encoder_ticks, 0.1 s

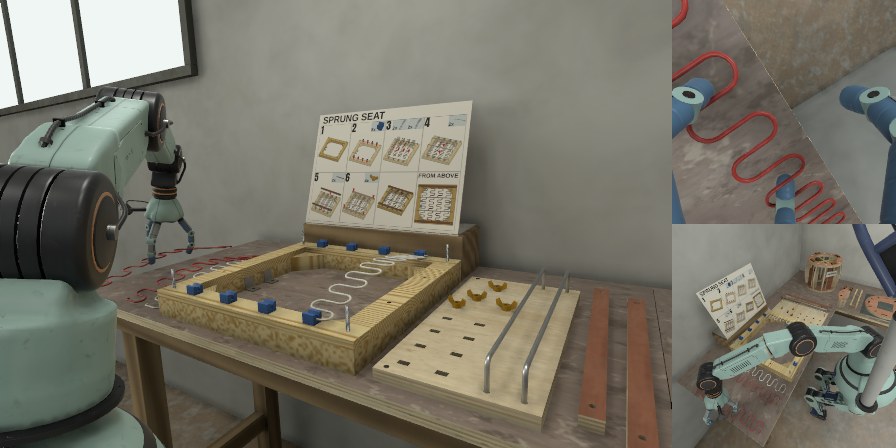R joints -47 57 43 0 64 16, 443 554 31, 0 21 -98, 87 49 10, 107, tips 0 -66 147, 48 28 148, -54 33 147. Torso joints 152. Base. Camera -200 -458 283, 81 56 -18, 56 -83 -4
1508,2694,2540,2048,2771,2234,107,0,-66,147,48,28,148,-54,33,147,152,0,0,2048

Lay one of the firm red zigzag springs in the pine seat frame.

1504,2666,2520,2046,2820,2239,95,0,-63,147,51,29,147,-52,27,147,152,0,0,2048
